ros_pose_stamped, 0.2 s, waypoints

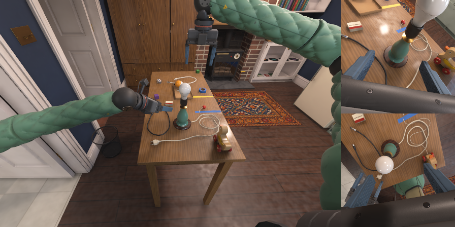R 700 -275 372, 0 0 -100, -37 -93 0, 93. L 664 -102 183, 38 -74 -55, -84 -53 13, 86. Camera 146 -21 579, 74 -17 -65, -22 -97 0
right_pose: {position: {x: 0.6999, y: -0.2747, z: 0.3720}, orientation: {x: 0.982, y: -0.190, z: 0.000, w: 0.001}}
right_gripper: {position: 0.0930}
left_pose: {position: {x: 0.6640, y: -0.1025, z: 0.1825}, orientation: {x: 0.786, y: -0.400, z: 0.382, w: 0.276}}
left_gripper: {position: 0.0860}

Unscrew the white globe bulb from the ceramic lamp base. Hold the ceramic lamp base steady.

right_pose: {position: {x: 0.6989, y: -0.2455, z: 0.3614}, orientation: {x: 0.916, y: -0.402, z: -0.001, w: 0.001}}
left_pose: {position: {x: 0.6697, y: -0.1246, z: 0.1609}, orientation: {x: 0.728, y: -0.441, z: 0.423, w: 0.310}}
